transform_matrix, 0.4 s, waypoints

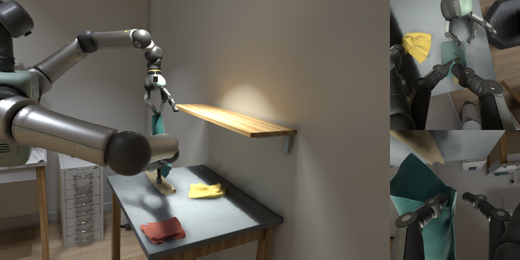R 542 40 152, 0 88 -48, -100 0 0, 21, tips 0 -20 145, 23 101 131, 0 19 147, -23 102 129. L 568 78 373, 0 -27 -96, -95 31 -9, 0, tips 0 3 143, 23 -78 145, 0 -7 149, -23 -87 141. Base. Camera 227 -1034 560, 42 88 -22, 91 -41 7
right matrix: -0.001 -1.000 -0.003 0.542 -0.477 -0.002 0.879 0.040 -0.879 0.002 -0.476 0.152; gripper: 0.021; thumb: 0.000 -0.020 0.145; index: 0.023 0.101 0.131; middle: 0.000 0.019 0.147; ring: -0.023 0.102 0.129
left matrix: -0.327 -0.945 0.000 0.568 -0.909 0.314 -0.275 0.078 0.259 -0.090 -0.962 0.373; gripper: 0.000; thumb: 0.000 0.003 0.143; index: 0.023 -0.078 0.145; middle: 0.000 -0.007 0.149; ring: -0.023 -0.087 0.141
base: 0.000 0.000 0.000

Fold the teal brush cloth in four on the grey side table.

right matrix: -0.001 -1.000 0.001 0.543 -0.477 0.001 0.879 0.044 -0.879 0.000 -0.477 0.154; gripper: 0.009; thumb: 0.000 -0.014 0.145; index: 0.023 0.103 0.129; middle: 0.000 0.012 0.147
left matrix: -0.327 -0.945 0.001 0.569 -0.909 0.314 -0.274 0.077 0.259 -0.090 -0.962 0.373; thumb: 0.000 -0.018 0.129; middle: 0.000 0.035 0.118; ring: -0.023 -0.090 0.140
base: 0.000 -0.001 0.000
